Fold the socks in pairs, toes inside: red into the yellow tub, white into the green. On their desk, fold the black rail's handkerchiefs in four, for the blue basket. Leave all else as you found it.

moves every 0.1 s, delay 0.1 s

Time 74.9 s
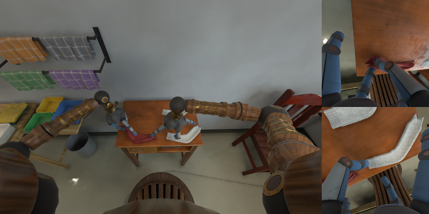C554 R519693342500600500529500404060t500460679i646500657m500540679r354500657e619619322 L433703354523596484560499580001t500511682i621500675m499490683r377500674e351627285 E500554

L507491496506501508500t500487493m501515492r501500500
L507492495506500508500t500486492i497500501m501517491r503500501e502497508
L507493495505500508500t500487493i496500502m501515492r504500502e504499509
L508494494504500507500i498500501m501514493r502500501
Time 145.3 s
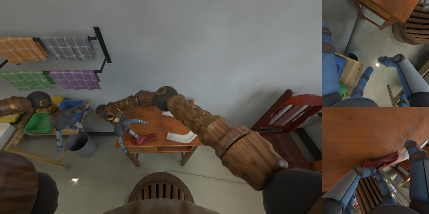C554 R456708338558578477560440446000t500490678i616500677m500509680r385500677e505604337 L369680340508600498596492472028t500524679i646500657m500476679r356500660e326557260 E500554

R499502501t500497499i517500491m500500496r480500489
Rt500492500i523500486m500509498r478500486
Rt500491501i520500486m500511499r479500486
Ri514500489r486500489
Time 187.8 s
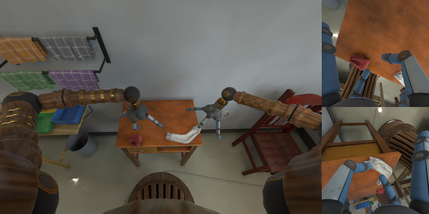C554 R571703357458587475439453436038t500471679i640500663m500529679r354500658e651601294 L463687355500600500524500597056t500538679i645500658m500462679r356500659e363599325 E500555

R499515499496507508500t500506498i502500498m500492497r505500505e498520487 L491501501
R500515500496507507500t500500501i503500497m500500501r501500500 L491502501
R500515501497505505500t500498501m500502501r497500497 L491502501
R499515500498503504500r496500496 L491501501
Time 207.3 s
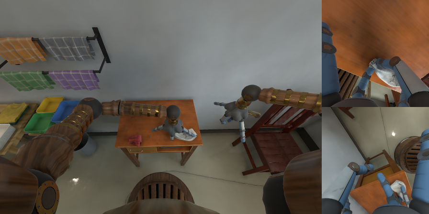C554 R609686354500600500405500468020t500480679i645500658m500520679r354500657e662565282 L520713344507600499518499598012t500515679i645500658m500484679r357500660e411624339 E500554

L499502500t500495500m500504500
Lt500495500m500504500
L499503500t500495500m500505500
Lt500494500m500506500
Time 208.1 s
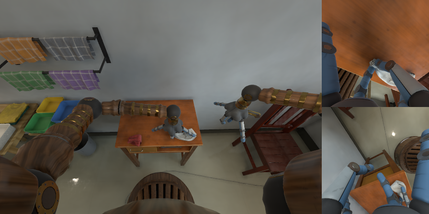C554 R609686354500600500405500468020t500480679i645500658m500520679r354500657e662565282 L520713344507600499518500598004t500511681i645500658m500487681r357500660e411624339 E500554

Lt500486493i491500508m500518491r508500506
Li492500506r508500506
Li494500504r505500504
Li495500504r501500501
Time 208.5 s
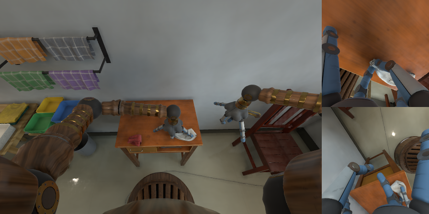C554 R609686354500600500405500468020t500480679i645500658m500520679r354500657e662565282 L520713344507600499518500598003t500510681i634500668m500488681r369500670e411624339 E500554

Li493500504r500500499
Li493500504r501500500
Li495500503
Li495500503
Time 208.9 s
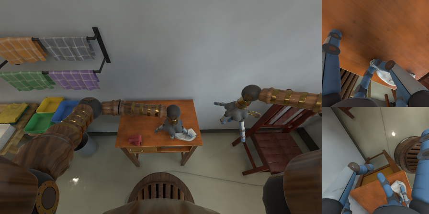C554 R609686354500600500405500468020t500480679i645500658m500520679r354500657e662565282 L520713344507600499518500598003t500510681i626500672m500488681r375500673e411624339 E500554

Li495500503
Li496500502r495500497
hold
Li499500500
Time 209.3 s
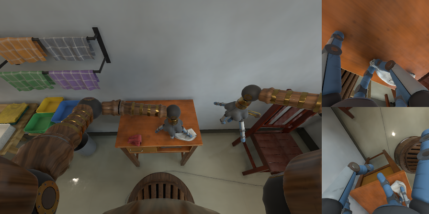C554 R609686354500600500405500468020t500480679i645500658m500520679r354500657e662565282 L520713344507600499518500598003t500510681i621500675m500488681r375500674e411624339 E500554

Li498500501
hold
Li497500501
hold
hold
Li497500501
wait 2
L499499500500500500500
L499494500
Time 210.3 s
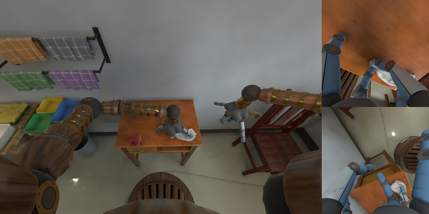C554 R609686354500600500405500468020t500480679i645500658m500520679r354500657e662565282 L520713344506600499518500598003t500510681i617500677m500488681r372500672e412624339 E500554

L500491500500500500500
L501491500500500501500m500518490
L501491500
L502490500500500502500
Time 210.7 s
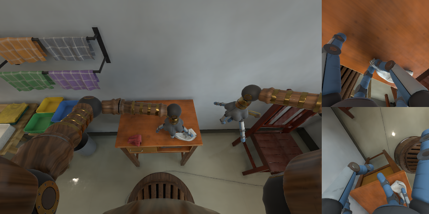C554 R609686354500600500405500468020t500480679i645500658m500520679r354500657e662565282 L520709344506600499518500598003t500510681i616500677m500488681r372500672e412623340 E500554

L504490500500499503500
L506490499501498504500
L507490499501498504500
L508490499500498505500
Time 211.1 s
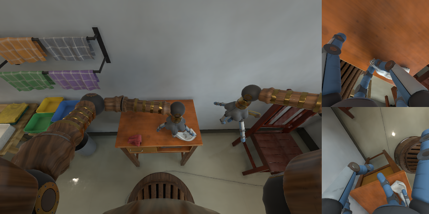C554 R609686354500600500405500468020t500480679i645500658m500520679r354500657e662565282 L522704344501600500516500599003t500510681i616500677m500488681r372500672e416620342 E500555

L509492500500497505500
L510494501501497505500
L511495500501497505500
L513495500500496505500
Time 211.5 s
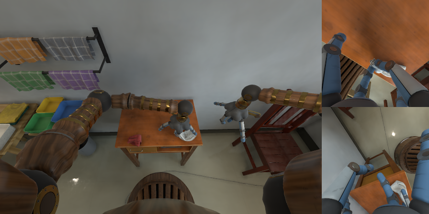C554 R609686354500600500405500468020t500480679i645500658m500520679r354500657e662565282 L526700343494600501512500599003t500510681i616500677m500488681r372500672e425618345 E500555

L513496500500496505500
L514497500501496505500
L514498500501496505500
L513500500500496505500
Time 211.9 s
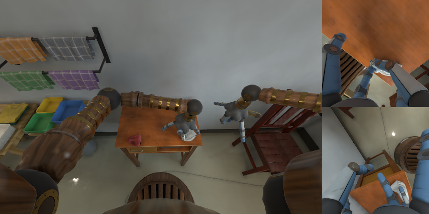C554 R609686354500600500405500468020t500480679i645500658m500520679r354500657e662565282 L532698343486599501506500600002t500510681i616500677m500488681r372500672e437616347 E500554

L513503501500496504500
L513504502501496503500
L512505502500496503500
L511506502500496503500
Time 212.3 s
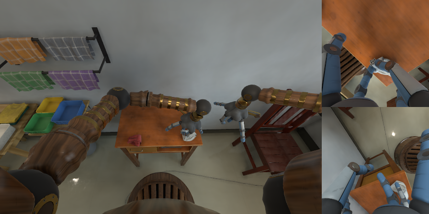C554 R608686354500600500405500468020t500480679i645500658m500520679r354500657e662565282 L538699343479598500500500600002t500510681i616500677m501488681r372500672e447615346 E500555

L510507501500496503500
L510506501500496503500
L509507502500497502500
L507508502500498502500
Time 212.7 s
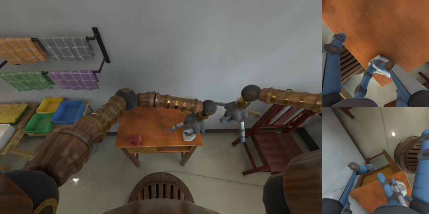C554 R608686354500600500405500468020t500480679i645500658m500520679r354500657e662565282 L543701344474597498493501600002t500510681i616500677m501488681r372500672e456615345 E500555

L506508501500498501500
L506508501501498501500
L505508501501498501500
L504508501500498501500
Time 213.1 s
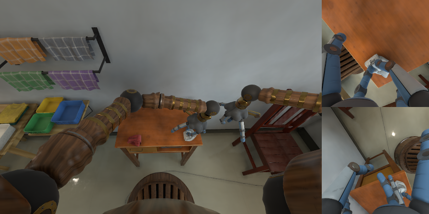C554 R608686354500600500405500468020t500480679i645500658m500520679r354500657e662565282 L546704344472596497490500600002t500510681i616500677m501488681r372500672e462616343 E500554

L502505500
hold
hold
hold
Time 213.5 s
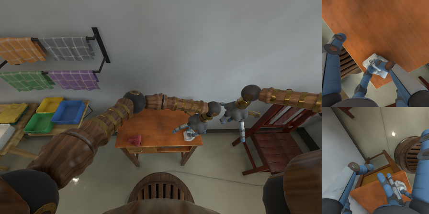C554 R608686354500600500405500468020t500480679i645500658m500520679r354500657e662565282 L547706344471595496488500599002t500510681i616500677m501488681r372500672e465616342 E500554

hold
hold
hold
hold
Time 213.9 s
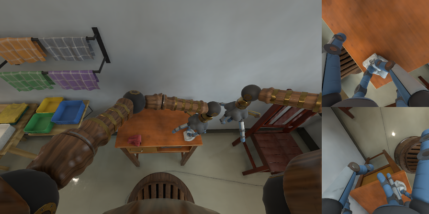C554 R608686354500600500405500468020t500480679i645500658m500520679r354500657e662565282 L547706344471596496488500599002t500510681i616500677m501488681r372500672e465616342 E500554

L500500500t500490494i503500499m499515491r497500498
L501499500t500504498i514500493m499501495r491500493
L502498500t500517498i517500491m499483499r485500488
L503498500t500519499i521500487m499478500r486500489
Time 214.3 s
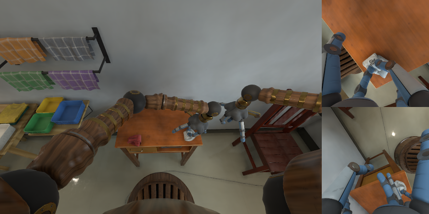C554 R608686354500600500405500468020t500480679i645500658m500520679r354500657e662565282 L548706344471596496488500599003t500510680i620500675m501488680r370500670e465616342 E500554

L504498500t500519500i516500489m499480500r487500490
L504497500t500509500i512500490m500491500
L503496501i507500494r495500495
L502496501i505500496
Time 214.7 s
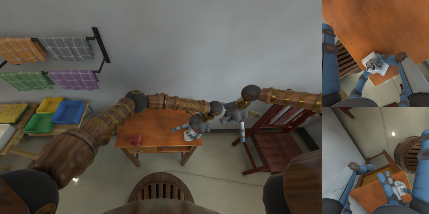C554 R608686354500600500405500468020t500480679i645500658m500520679r354500657e662565282 L550705344471596496488500599044t500532679i642500661m500468679r357500660e467615342 E500554

L501495501
L500494500
L499492500
L499491500
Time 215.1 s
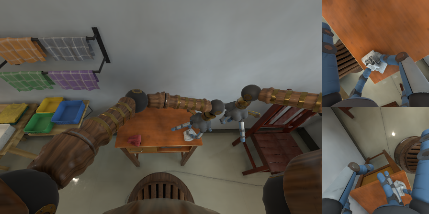C554 R608686354500600500405500468020t500480679i645500658m500520679r354500657e662565282 L551703345471596497488500599045t500532679i644500659m500468679r354500657e468614342 E500554

L499494500
L499498499
hold
hold
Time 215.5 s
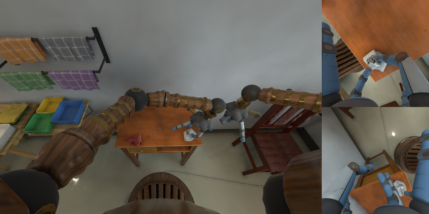C554 R608686354500600500405500468020t500480679i645500658m500520679r354500657e662565282 L551700345471596497488500599045t500532679i644500659m500468679r354500657e467613343 E500554

L495489500500501497500
L492479500501502493500e483498506
L489477501501502491500
L487481500500502492500
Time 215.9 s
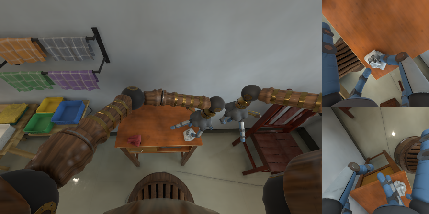C554 R608686354500600500405500468020t500480679i645500658m500520679r354500657e661565282 L549695345475597498490500600045t500532679i644500659m500468679r354500657e461612345 E500555

L486488500500502495500
L484495500500501497500
L482498500500501497500
L479499501500501497500
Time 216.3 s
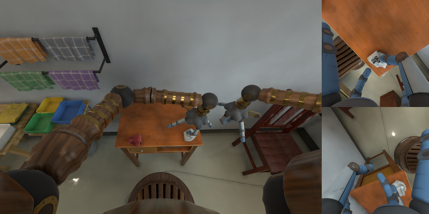C554 R608686354500600500405500468020t500480679i645500658m500520679r354500657e662565282 L544689345484599499493500600045t500532679i644500659m500468679r354500657e450612347 E500554

L476499501500502498500
L473499500499502498500
L471498500499502497500
L469499500
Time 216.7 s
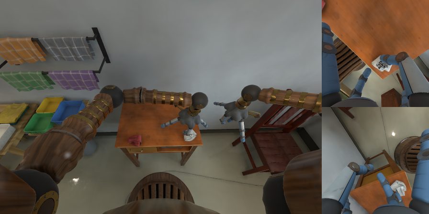C554 R608686354500600500405500468020t500480679i645500658m500520679r354500657e662565282 L535689345489599500495500600045t500532679i644500659m500468679r354500657e437613348 E500554

L467500501500501498500
L466500501500502497500
L463500501500502497500
L462500501500501498500e467503492
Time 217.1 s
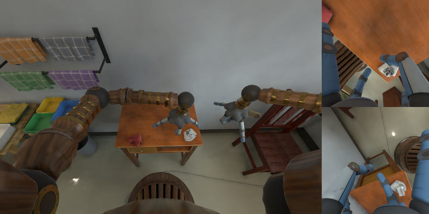C554 R609686354500600500405500468020t500480679i645500658m500520679r354500657e662565282 L521688346493600500498500600045t500532679i644500659m500468679r354500657e420614346 E500555

L462500501499501498500
L462500501499502498500
L462500501500502498500
L463501501
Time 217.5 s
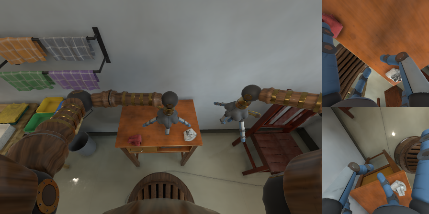C554 R609686354500600500405500468020t500480679i645500658m500520679r354500657e662565282 L505687346497600500500500600045t500532679i644500659m500468679r354500657e401614341 E500555

L464502501499501499500
L468501501499501499500
L480501500
L493501500500500500500
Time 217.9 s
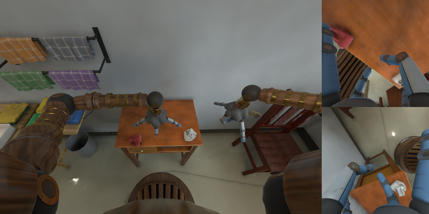C554 R609686354500600500405500468020t500480679i645500658m500520679r354500657e663565282 L490687346500600500502500600045t500532679i644500659m500468679r354500657e385613335 E500554

hold
hold
hold
hold
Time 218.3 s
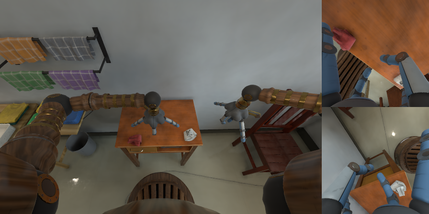C554 R609686354500600500405500468020t500480679i645500658m500520679r354500657e663565282 L489687346500600500502500600045t500532679i644500659m500468679r354500657e384612334 E500554

L498501502
hold
hold
hold
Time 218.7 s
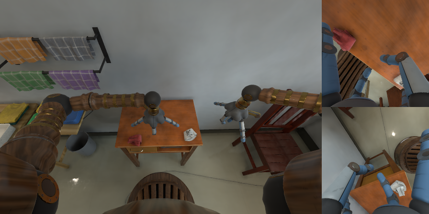C554 R609686354500600500405500468020t500480679i645500658m500520679r354500657e663565282 L489687346500600500502500600045t500532679i644500659m500468679r354500657e384612334 E500555

R491501500500495500500t500501500m500499500 L494502500t500505500m500495500
R483501500500491500500t500504498i498500502m500494497r502500501 L490502499500501500500t500511500m500490500
R479500500500490499500t500502500i501500500m500498500r501500500e496499511 L487501499t500515500m500485500
R479500500500490499500t500502499i499500500m500497499r501500500e496497512 L486501498500501500500t500517500m500482500
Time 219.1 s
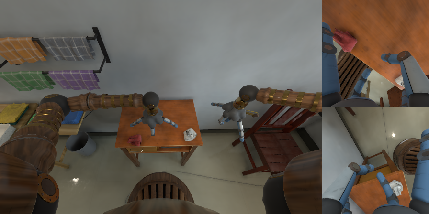C554 R604686354500600500408500460015t500482678i645500658m500517678r355500659e662565284 L486687346500600500503500600058t500540679i644500659m500462679r354500657e382612333 E500554

R478501499500489500500t500504498i498500502m500494497r504500503 L487502498t500516500m500483500
R478502498499488500500t500499500i501500499m499500500r499500499 L487502498499501500500
R476502498499487500500t500502499i502500498m500496498r500500501 L487501497499502500500
R475501498500487500500t500505497i498500502m500493496r503500503 L485501497
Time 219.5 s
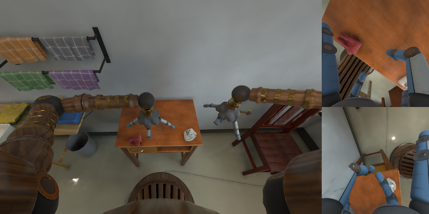C554 R595686353501600500417500445011t500484677i643500660m500514677r357500659e659565290 L481687345500600500505500600094t500557679i644500659m500444679r354500657e377611331 E500555

R474501498500487500500t500508496i493500506m500489494r508500506 L485502498500501500500
R473501497500487500500i491500507r508500506 L485502497500502500500
R471501497500486500500i491500507m500496498r508500506 L485502497
R471502497500486500500t500493504i509500492m500510506r492500494 L485502497500501500500e492501493
